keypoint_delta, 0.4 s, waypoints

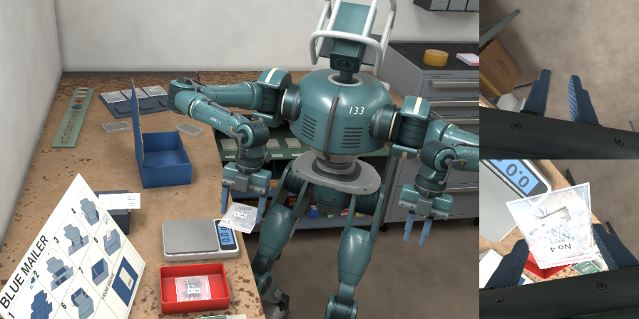R 52 752 1043, -7 98 -16, 94 1 -33, 81. L 463 742 963, -8 98 -19, 92 0 -40, 24. Base. Camera 913, 3 50 87, 100 -6 0

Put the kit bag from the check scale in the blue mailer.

R499499501505500498497500501 L499499501501501499501501499 B476473436
